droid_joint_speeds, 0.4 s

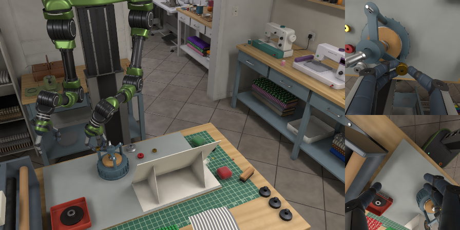R joints 25 0 122 -14 -85 -162, 442 -421 1071, -1 0 -100, -68 73 1, 90, tips 0 -54 146, 12 53 146, -12 53 147. L joints -42 24 78 30 -76 128, 476 -199 1001, 0 1 -100, -4 -100 -1, 16, tips 0 18 144, 12 -15 146, -12 -15 146. Torso joints 779. Base. Camera 1696 -335 1971, -76 35 -55, 42 91 0

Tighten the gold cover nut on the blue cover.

[0.00, 0.00, 0.00, 0.00, 0.00, 0.00, 0.29, 0.000, 0.000, 0.000, 0.000, 0.000, 0.000, 0.000, 0.000, 0.000, 0.02, 0.44, -0.71, 0.18, -1.05, -1.74, 0.99, 0.000, 0.001, 0.000, 0.000, 0.000, 0.000, 0.000, -0.003, 0.001, 0.000, 0.000, 0.000, 0.000]
